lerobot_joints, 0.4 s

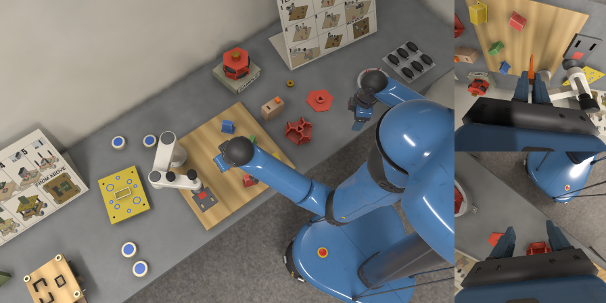R joints -26 -10 114 0 -103 -22, 341 -89 134, 0 0 -100, -75 66 0, 64. L joints 32 1 121 11 -104 -28, 438 389 248, 35 -1 -94, 0 100 -1, 13. Torso joints 819. Base. Camera 4 615 1400, 36 -19 -91, -57 -82 -5
{"right_j1.pos": -25.9, "right_j2.pos": -10.2, "right_j3.pos": 113.7, "right_j4.pos": 0.1, "right_j5.pos": -103.4, "right_j6.pos": -22.4, "right_grip.pos": 68, "left_j1.pos": 31.9, "left_j2.pos": 0.7, "left_j3.pos": 121.3, "left_j4.pos": 11.2, "left_j5.pos": -104.5, "left_j6.pos": -27.6, "left_grip.pos": 14, "t1.pos": 818.7, "forward.pos": 0.0, "left.pos": 0.0, "turn_left.pos": 0.0}

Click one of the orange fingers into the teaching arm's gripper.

{"right_j1.pos": -25.9, "right_j2.pos": -10.2, "right_j3.pos": 113.7, "right_j4.pos": 0.1, "right_j5.pos": -103.4, "right_j6.pos": -22.4, "right_grip.pos": 68, "left_j1.pos": 47.1, "left_j2.pos": 3.6, "left_j3.pos": 117.7, "left_j4.pos": 15.2, "left_j5.pos": -106.8, "left_j6.pos": -40.8, "left_grip.pos": 0, "t1.pos": 818.7, "forward.pos": 0.1, "left.pos": 0.1, "turn_left.pos": 0.0}
